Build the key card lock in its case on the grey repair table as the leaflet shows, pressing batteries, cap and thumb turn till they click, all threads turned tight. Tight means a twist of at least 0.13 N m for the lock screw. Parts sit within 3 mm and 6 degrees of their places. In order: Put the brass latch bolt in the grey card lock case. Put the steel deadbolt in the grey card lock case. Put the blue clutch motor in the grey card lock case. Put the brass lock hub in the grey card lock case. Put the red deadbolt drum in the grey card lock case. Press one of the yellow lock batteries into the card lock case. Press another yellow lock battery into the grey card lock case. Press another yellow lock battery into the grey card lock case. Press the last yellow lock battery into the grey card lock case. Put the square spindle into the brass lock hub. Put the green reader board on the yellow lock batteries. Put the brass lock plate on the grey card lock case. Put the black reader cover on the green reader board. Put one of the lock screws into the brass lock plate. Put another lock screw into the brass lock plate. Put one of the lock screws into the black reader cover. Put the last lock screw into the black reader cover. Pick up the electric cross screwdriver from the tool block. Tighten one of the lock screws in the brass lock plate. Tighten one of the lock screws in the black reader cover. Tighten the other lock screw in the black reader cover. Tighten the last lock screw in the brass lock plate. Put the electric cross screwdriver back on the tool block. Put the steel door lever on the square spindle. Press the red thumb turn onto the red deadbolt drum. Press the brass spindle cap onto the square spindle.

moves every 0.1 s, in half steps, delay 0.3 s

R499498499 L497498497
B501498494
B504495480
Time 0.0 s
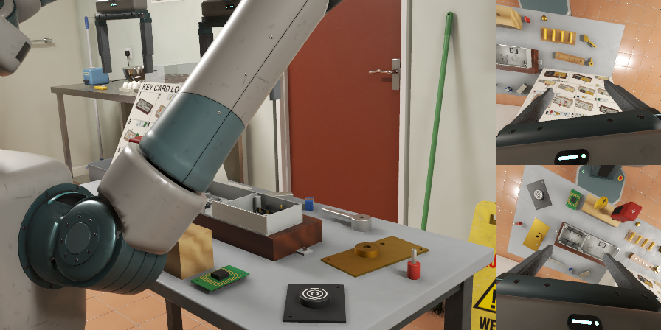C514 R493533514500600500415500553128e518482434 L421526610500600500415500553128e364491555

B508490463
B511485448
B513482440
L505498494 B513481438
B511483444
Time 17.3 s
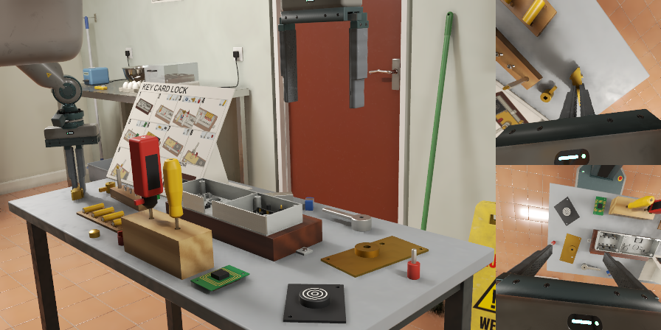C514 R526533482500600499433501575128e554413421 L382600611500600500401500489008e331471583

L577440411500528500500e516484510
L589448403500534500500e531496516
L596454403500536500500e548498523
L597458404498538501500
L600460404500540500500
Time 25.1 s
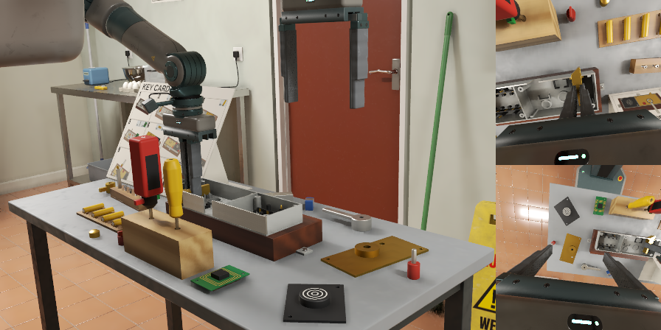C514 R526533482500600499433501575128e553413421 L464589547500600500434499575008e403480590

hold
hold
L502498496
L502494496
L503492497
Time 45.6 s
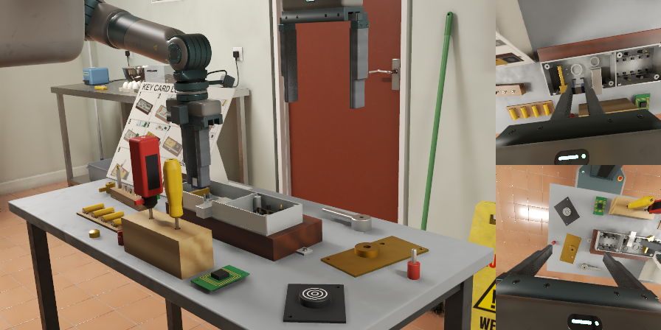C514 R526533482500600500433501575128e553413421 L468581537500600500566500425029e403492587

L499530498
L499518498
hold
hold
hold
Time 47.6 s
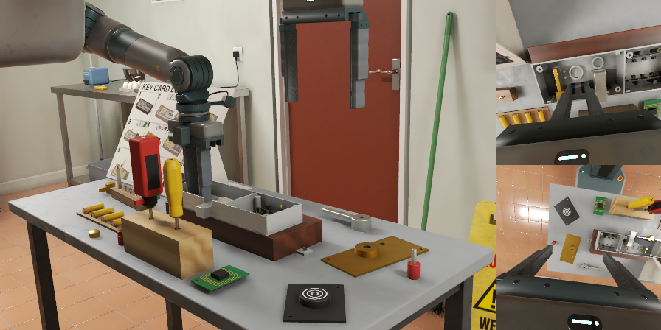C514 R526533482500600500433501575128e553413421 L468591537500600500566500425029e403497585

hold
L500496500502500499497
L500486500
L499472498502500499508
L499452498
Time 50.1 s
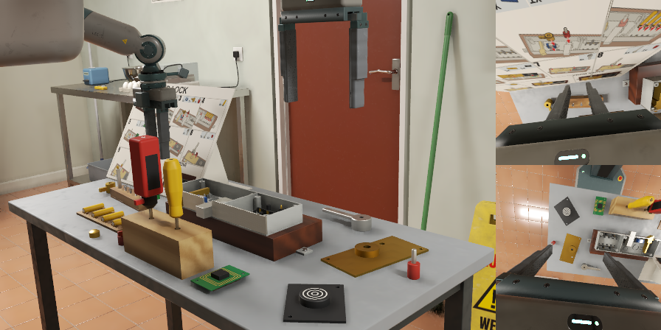C514 R526533482500600500433501575128e553413421 L433581608500600500567500426039e356476591

L380542508
L411542499
L441536494
hold
L488510495
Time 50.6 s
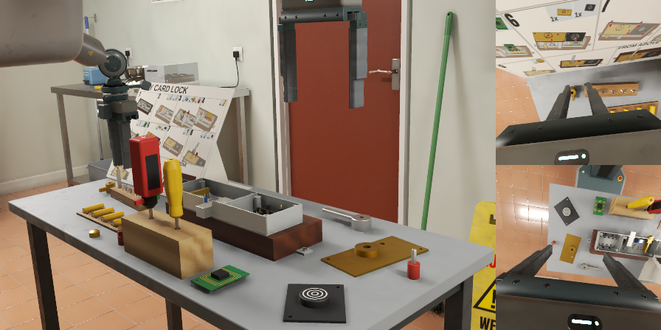C514 R526533482500600500433501575128e553413420 L407589616500600500567500426039e340475586

hold
hold
L497498497
hold
L500508497
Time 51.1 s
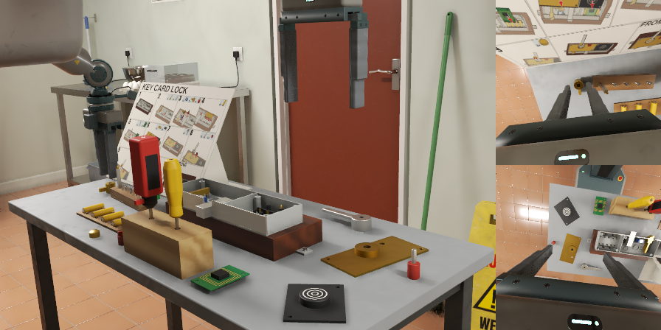C514 R526533482500600499433501575128e553414420 L401593615500600500567500426039e338476585

L500526497500502500500
L502540496
L500546497
L500536497500502500500
L500520497
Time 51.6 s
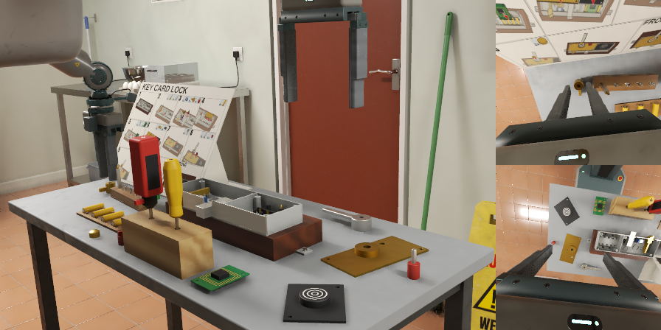C514 R526533482500600500433501575128e553413421 L401597615500600500567500425039e340478586

hold
L500500497
hold
hold
hold
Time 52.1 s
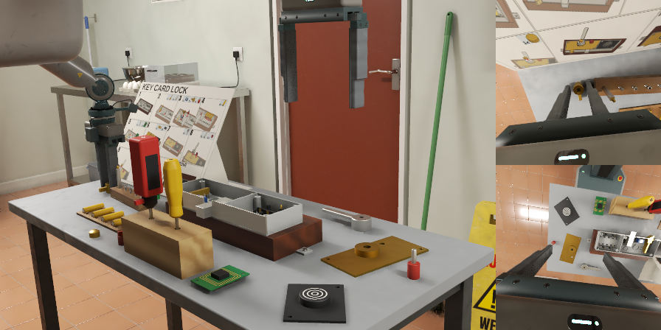C514 R526533482500600500433501575128e553413421 L401602615500600500566500425039e342480586

hold
L502498496
hold
hold
L502496496
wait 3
L499498498500500500477
hold
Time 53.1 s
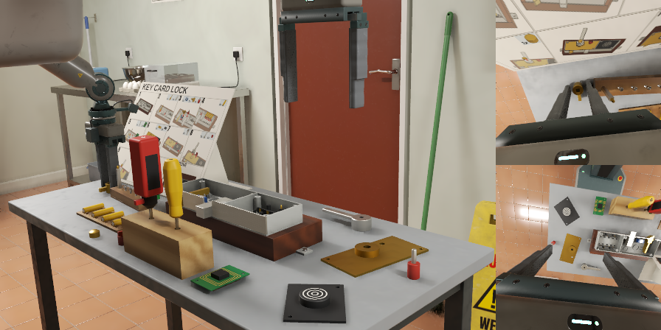C514 R526533482500600500433501575128e553413421 L402602615500600500566500425039e342480586

hold
L500498497
L500492497
L500480497
L512460498500504500500
L532440497500512500500
L561426489500524500500e523480512
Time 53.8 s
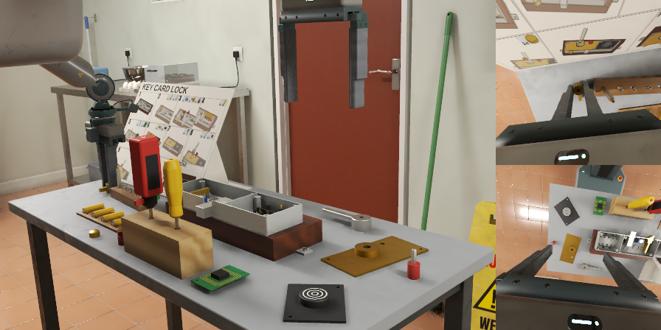C514 R526533482500600499433501575128e553414421 L402601615500600500566500425025e342480586

L590424480500536500500e544480518
L610430466500548500500
L620440453500556500500
L620448438500560500500
L618452426500564500500
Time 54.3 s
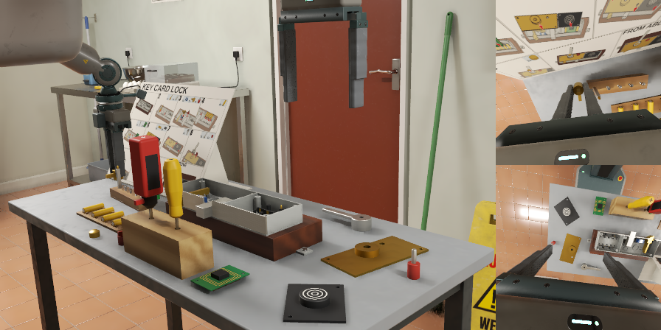C514 R526533482500600500433501575128e553413421 L414589613500600500552500414025e346476588

L610458414500566500500e582498518
L604462403500568500500e586496517
L598468396500568500500
L593472390500570500500
L586474385500568500500
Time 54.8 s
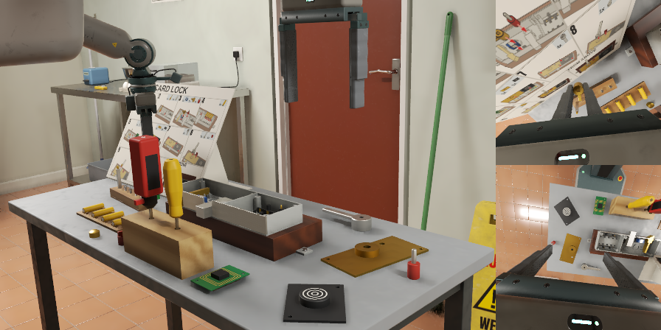C514 R526533482500600499433501575128e553413421 L438580599500600500510500400025e361475592

L581478378500568500500
L579482375500566500500
L576486372500564500500e606508496
L573490372500562500500e612510491
L572496370498558501500e618510486
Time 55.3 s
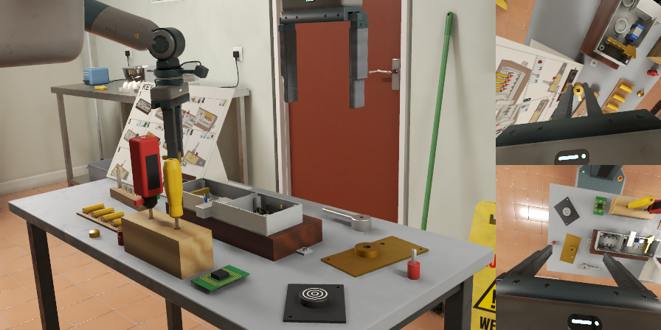C514 R526533482500600499433501575128e553413421 L455575576500600501462501407025e378477593

L567504377498552501500e616518480
L565512387499542498500e610522474
L554520409499528498500
L537524435499516498500
L519522463
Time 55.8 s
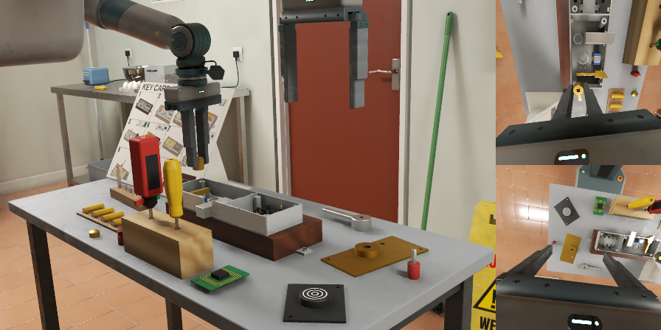C514 R526533482500600500433501575128e553413421 L469575553500600500432500427025e401479590

hold
hold
hold
hold
L499498498
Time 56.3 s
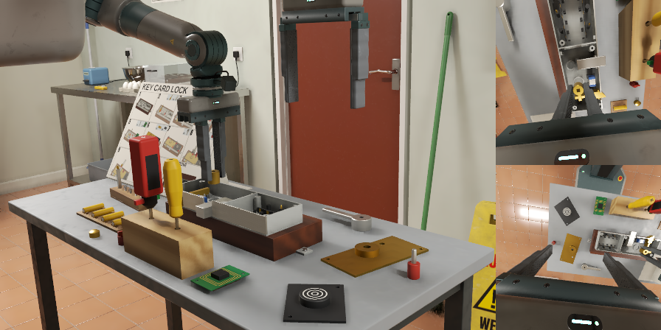C514 R526533482500600500433501575128e553413421 L475579543500600500425500434025e409483588

hold
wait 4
L497514500
L497530500
L496544498
L499544498
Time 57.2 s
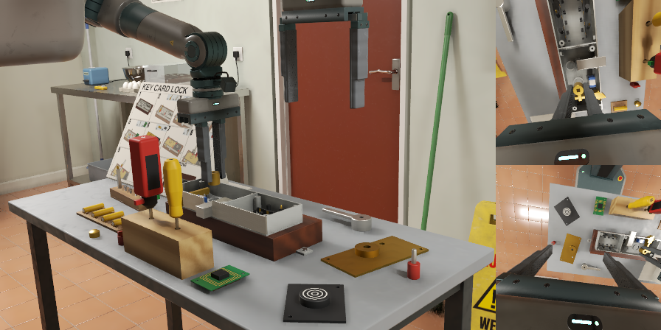C514 R526533482500600500433501575128e553413421 L475581543500600500425500434025e409483587

L499538498
L499528498
L499516498
hold
hold
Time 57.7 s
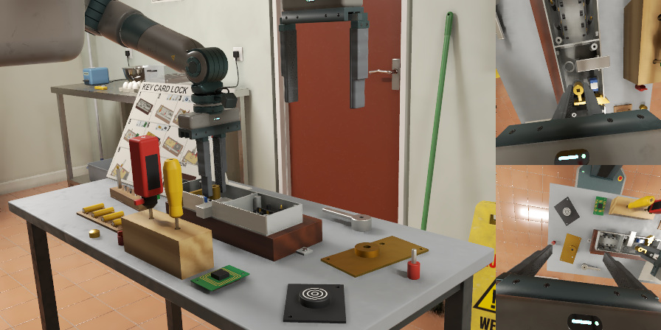C514 R526533482500600500433501575128e553413421 L475589543500600500425500434025e409488586

hold
hold
L499500498
L499502498
L499504498
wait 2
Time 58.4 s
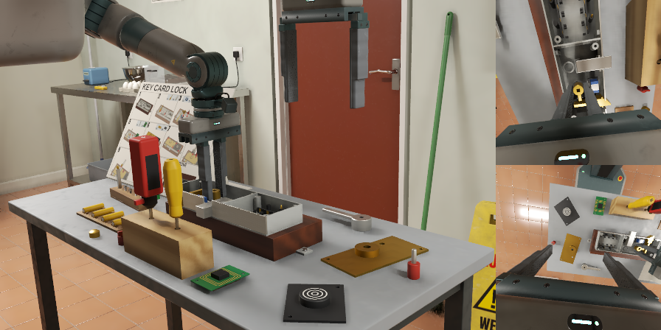C514 R526533482500600500433501575128e553413421 L475590543500600500425500434025e409489586

R514512491500498500460e516530484 L499502498500500500510
R533528483500492500460e532560463 L499500498500500500505
R560554472500484500460e551604437 L499490498
R582574464500476500460e558634416 L500474497
R592594455502470499460e553652407 L499456496
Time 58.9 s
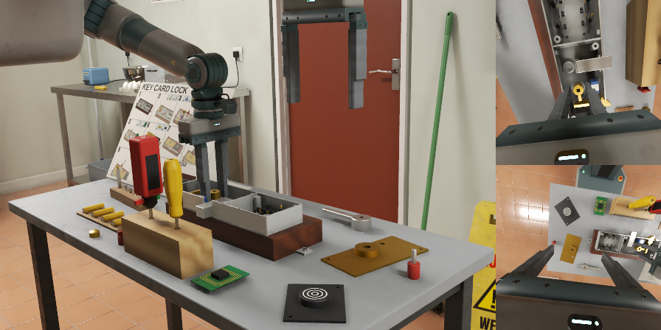C514 R529536481500600499432501573086e555417419 L475590543500600500425500434030e409490586

R597604454502464499484e540656413 L495444497501502502500
R591610456502462499500e525632430 L478438505501508502500
R585616458502460499500e515616443 L457442514500520500500
R576622463502460499500e509610461 L425456528500536500500
R567626468502462499500 L397468538500554500497
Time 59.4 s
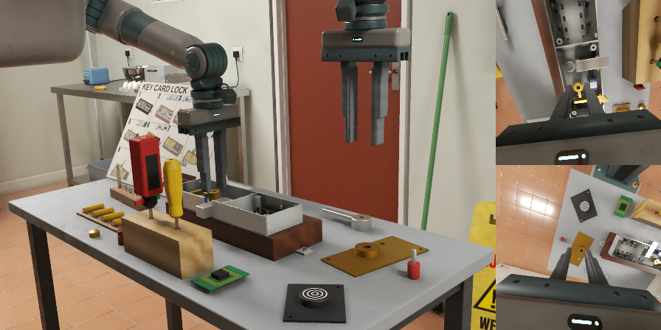C514 R547556473499600500417500556035e565444402 L474581543500600500423500436030e408485587

R552626475502466499500 L376484545500568500500
R540618483503472497500 L370492547498576501500
R522594489502482496500 L368502547498582501500e375464515
R511568494 L368508547500586503500e376464509
R503538497 L369514549501588502500e378464503
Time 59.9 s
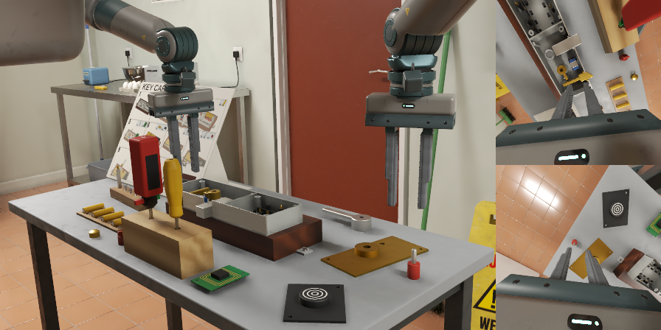C514 R559578467499600500407499536035e566463397 L456576551501600500406501466027e388477593

L368520547501588502500
L370524547501586502500
L371530545501584502500e373492478
L374538545501582502500e378500471
L378546544500576500500e387504466
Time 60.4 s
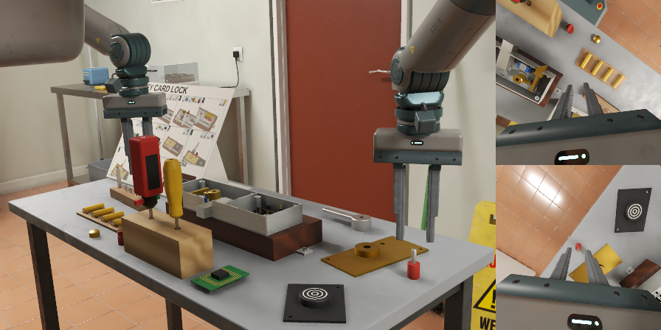C514 R560587467500600500405500532035e565469398 L429580561501600500403500526027e362470593

L390554539500566503500e406512468
L410558533501552502500e431516474
L437554521501534502500
L463544512
L483526504
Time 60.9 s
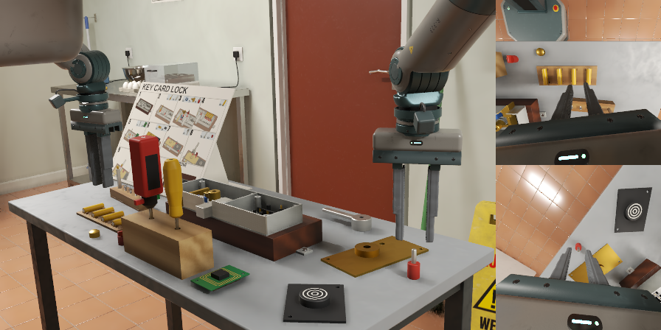C514 R560587467500600500405500532035e565469398 L406589569500600500428500569027e340471587

L493512501
hold
hold
hold
hold
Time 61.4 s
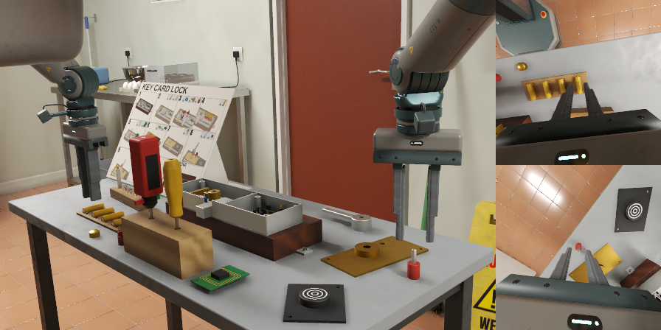C514 R560587467500600500405500532035e565469398 L402595571500600500434500575027e338473585

hold
R499498496
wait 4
R500516500
R498536501
R498556501
R497564500
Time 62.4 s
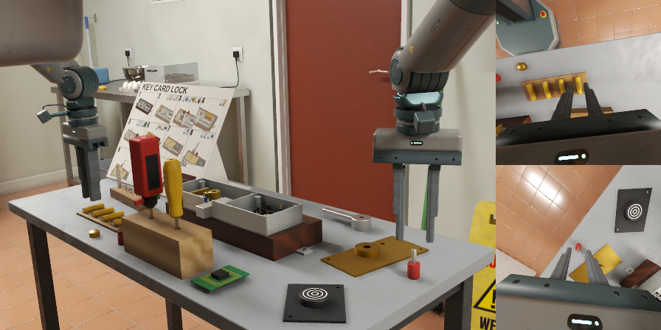C514 R560588467500600500405500532035e565469398 L401595571500600500433500575027e338473585

R499562498e493538524
R497554497e494534521
R500534497e496522517
Re498512510
hold
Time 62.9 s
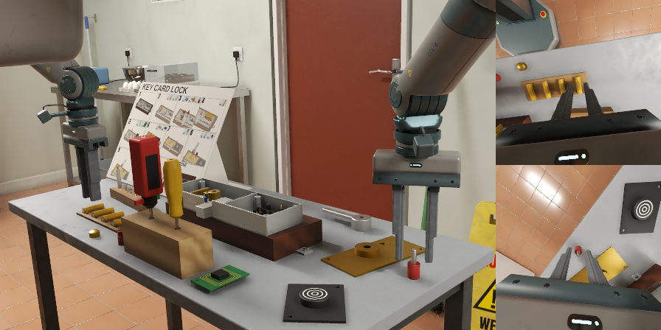C514 R560599467500600500405500532035e564476402 L402595571500600500433500575027e338473586

R499500498
hold
hold
R499498498500500500476
hold
hold
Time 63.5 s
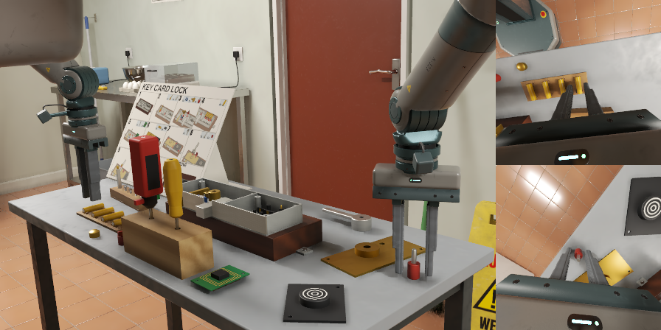C514 R560602467500600500405500532035e564477403 L401595571500600500433500575027e338473585

hold
R499492498
R499482498500500500492
R489462506
R475440520501504502500
R452428542501510502500
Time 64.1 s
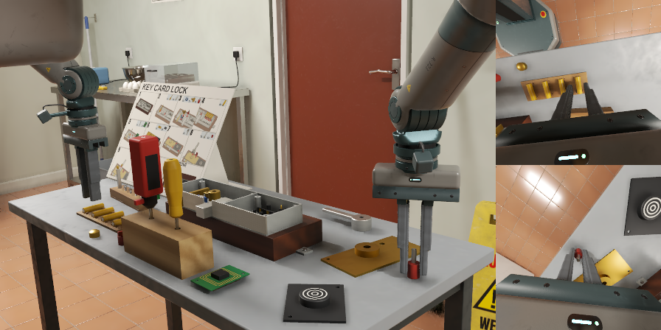C514 R560601467500600500405500532019e564477403 L402595571500600500433500575027e338473585

R430426563500514500500
R410434579498518501500e497472575
R399442591498520501500
R394450595498522501500
R391456595500524500500
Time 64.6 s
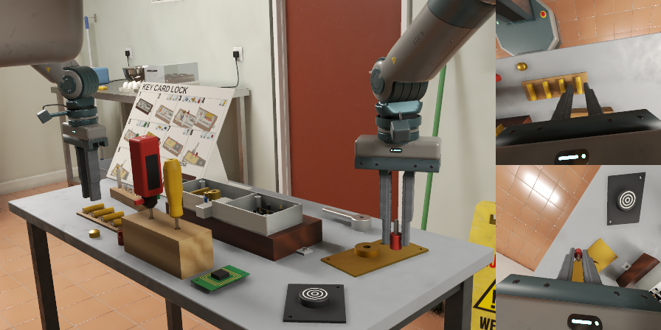C514 R548587478500600500408500540019e565471408 L401595571500600500433500575027e338473585

R393460596500524500500
R391464598501524502500
R391468598501524502500e461506616
R391472598501526502500e455506615
R390476599501526502500e446508620
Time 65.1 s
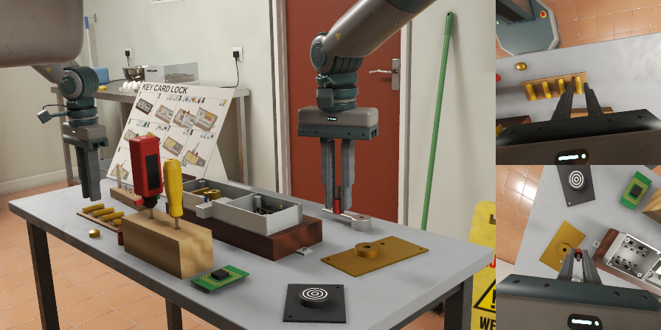C514 R529580496500600500415500553019e561470429 L401595571500600500433500575027e337473585

R390480599501524502500
R390484599501522502500
R388488597501522502500
R392496595503520500500
R398506590502516499500
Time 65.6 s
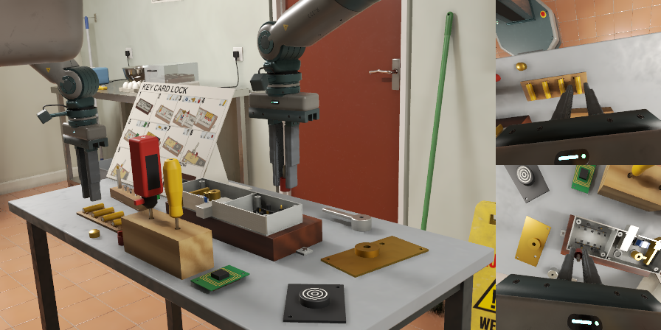C514 R507575517500600500425500567019e550471452 L401595571500600500433500575027e338473586

R418516573502512499500
R441522551
R468522527
hold
hold
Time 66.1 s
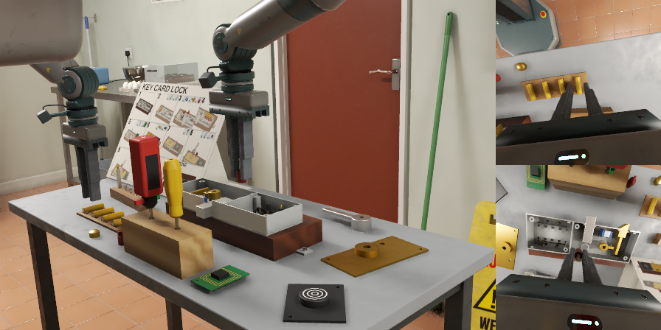C514 R488577534500600500433500574019e536476471 L401595571500600500433500575027e338473586

R499500498
hold
hold
R499516498
R502536499500498500500
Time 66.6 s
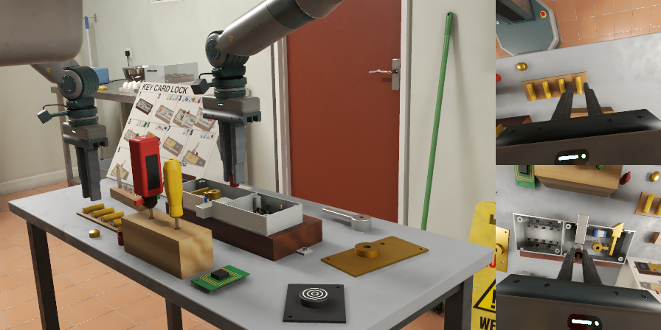C514 R486579535500600501434500575019e534478472 L402595571500600500433500575027e338473586

R503550497
R504550499
R502542499
R500532497
hold
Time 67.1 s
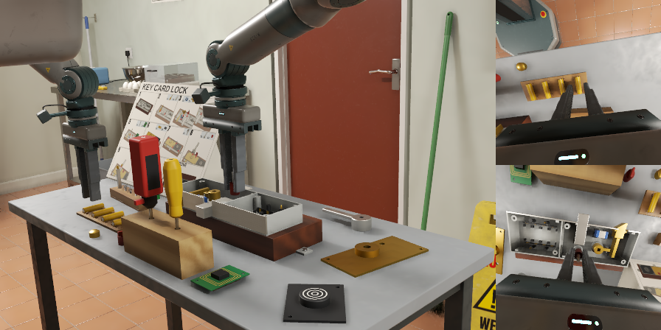C514 R487586536500600500433500574019e532483472 L401595571500600500433500575027e338473586

hold
hold
R500500497
hold
hold
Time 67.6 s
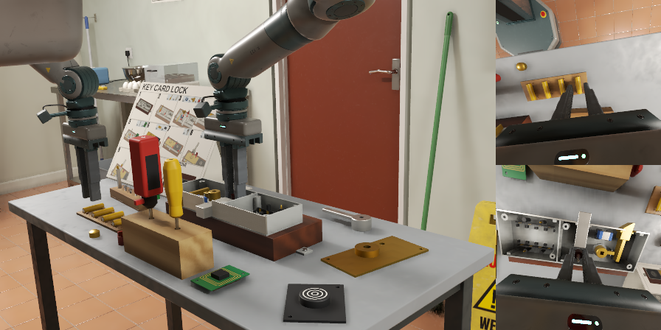C514 R487590536500600500433500574019e531485472 L401595571500600500433500575027e338473586

R500500497500500500510 L500514497
R500496497500500500507 L500528497
R500482497 L500536497
R499460498 L500534497
R499436498 L499522498
R499420493
R510420474e530442486
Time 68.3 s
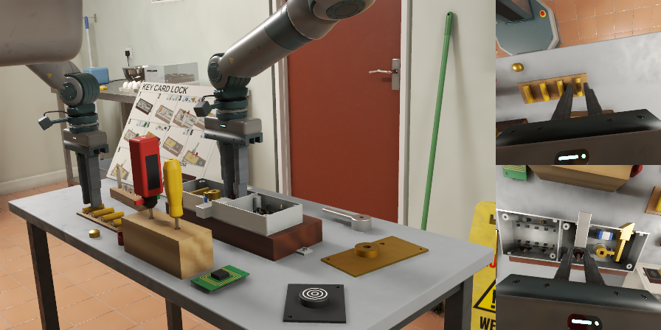C514 R487587536500600500433500574026e532484472 L402601571500600500433500575027e340476586

R522428448
R538442417
R550452391500500500536
R558464372
R560470365
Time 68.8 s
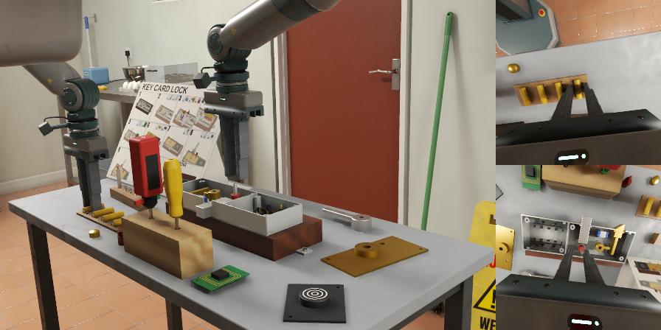C514 R491573528500600501433500574026e539473468 L401602571500600500433500575027e341477586

R560476362 L500498497
R560478362e564470382
R560482362e559472376
R562484361e551474373
R562488361e547476362
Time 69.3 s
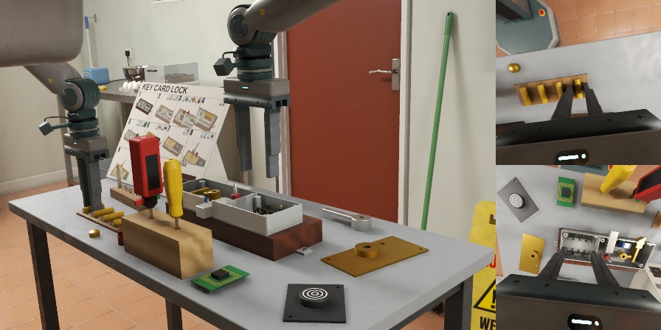C514 R502568504500600501433499574062e555467445 L401602571500600500433500575027e341477586

R562490361
R562492361
R562492361
R560496359
R560498362e503484340
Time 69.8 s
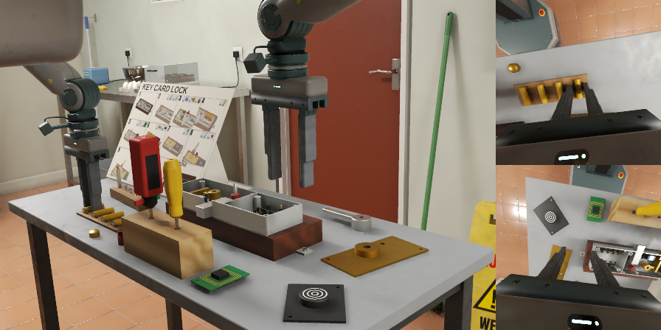C514 R516565474500600501433499574062e564462417 L401602571500600500433500575027e341477586

R560500362e489500327
R561502364e477506322
R562508361e463514320
R561512364e451516328
R556518370e443520340
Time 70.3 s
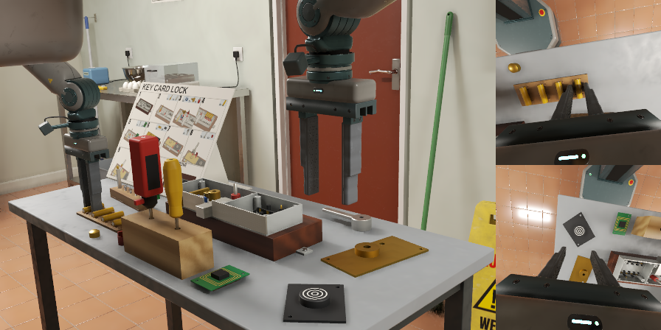C514 R529565447500600501433499574062e565461381 L401602571500600500433500575027e341477586

R552524384499500498500
R537528413
R524528444
R513520471
R505510488
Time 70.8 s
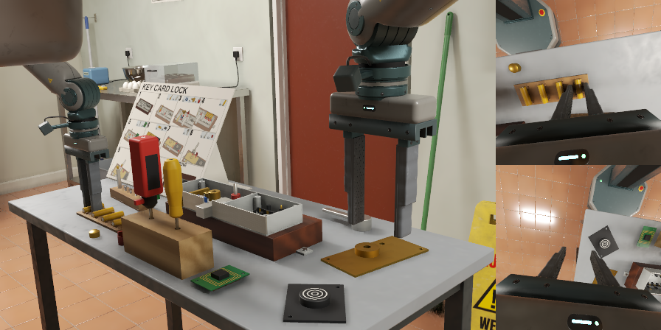C514 R539569425500600501433499574062e554464350 L402602571500600500433500575027e341477586

hold
hold
hold
hold
hold
hold
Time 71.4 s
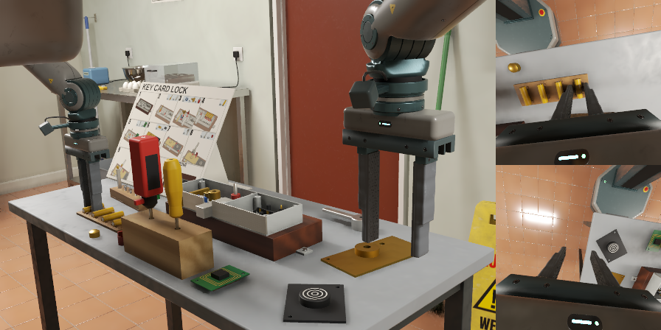C514 R540572422500600500433500574062e553464347 L402602571500600500433500575027e341477586

R497500500
hold
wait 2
L499498498500500500480
hold
hold
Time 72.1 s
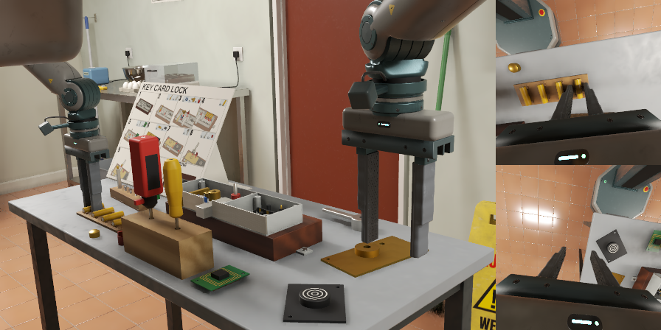C514 R540572422500600500433500574062e553465347 L402602571500600500433500575027e341477586

hold
hold
R499498498 L499488498
L502474496
L514456483
L533444465
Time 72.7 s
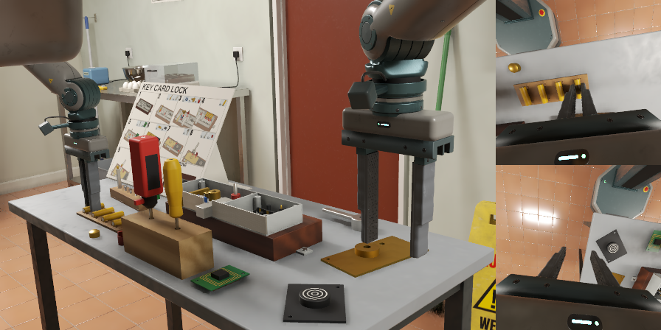C514 R540572422500600500433500574062e553465347 L402601571500600500433500575013e341476586

L559440443e542494517
L581442428e572504524
L596448418e601512528
L603454415e615520527
L608460414e628522524
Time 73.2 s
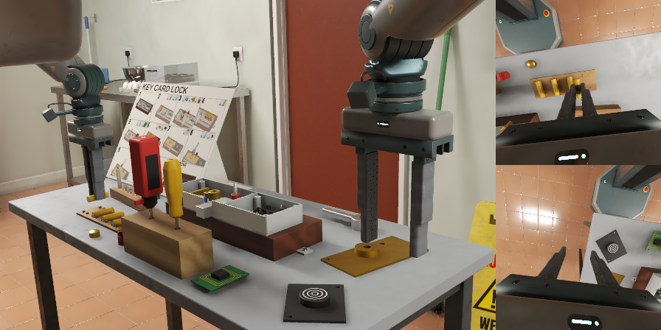C514 R540572421500600500433500574062e553465347 L411590562500600501433500575013e345475588

L610464414e639524518
L613466417e644524511
L616468420499500498500e649522501
L618472423e651518495
L621474426e652514486
